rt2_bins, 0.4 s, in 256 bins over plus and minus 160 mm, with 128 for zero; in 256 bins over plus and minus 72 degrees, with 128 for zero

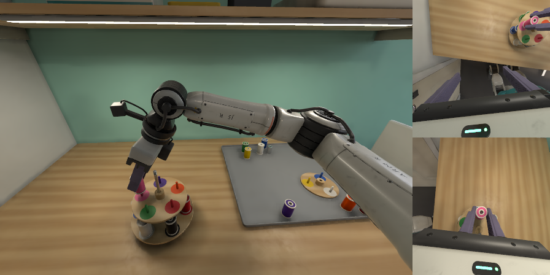R 510 43 156, 20 42 -88, 91 -43 0, 30. L 370 269 297, 0 0 -100, 0 -100 0, 128. Base. Head -20 30. Camera 155 -31 471, 81 -29 -50, -34 -94 0

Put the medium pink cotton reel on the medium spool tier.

0 128 128 111 128 128 128 171 128 128 128 128 128 128 0 128 128 128 128 128
